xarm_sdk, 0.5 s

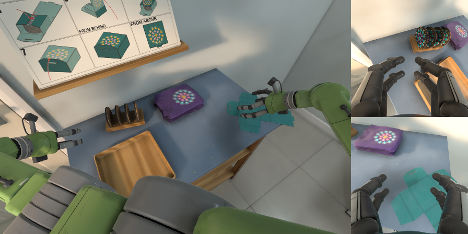R 512 -166 899, 67 29 -68, 42 -91 3, 98, tips 18 -57 147, 18 57 147, -18 57 147, -18 -57 147. L 573 528 916, 56 -43 -71, -35 -90 26, 21, tips 18 18 147, 18 -18 146, -18 -18 146, -18 18 147. Base. Camera 159 273 1399, 60 -19 -77, -32 -95 -2
right.set_servo_cartesian([512.2, -165.6, 899.1, 177.2, -47.2, 26.9])
right.set_gripper_position(657)
right.move_thumb(18.4, -56.6, 146.6)
right.move_index(18.4, 56.9, 146.8)
right.move_middle(-18.4, 56.9, 146.9)
right.move_ring(-18.4, -56.6, 146.8)
left.set_servo_cartesian([572.8, 527.7, 916.0, 159.7, -40.6, -8.0])
left.set_gripper_position(139)
left.move_thumb(18.4, 18.3, 146.5)
left.move_index(18.4, -18.3, 146.4)
left.move_middle(-18.4, -18.3, 146.4)
left.move_ring(-18.4, 18.3, 146.7)
base.move(0.0, 0.0, 0.0)

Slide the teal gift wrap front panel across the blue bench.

right.set_servo_cartesian([564.5, -183.5, 871.5, 180.1, -44.9, 52.9])
right.set_gripper_position(658)
right.move_thumb(18.4, -56.7, 147.1)
right.move_index(18.4, 56.6, 146.8)
right.move_middle(-18.4, 56.6, 146.8)
right.move_ring(-18.4, -56.9, 146.8)
left.set_servo_cartesian([572.9, 527.3, 916.2, 159.8, -40.6, -8.0])
left.set_gripper_position(140)
left.move_index(18.4, -18.2, 147.1)
left.move_middle(-18.4, -18.2, 147.1)
left.move_ring(-18.4, 18.4, 147.3)
base.move(0.0, -0.2, 0.0)
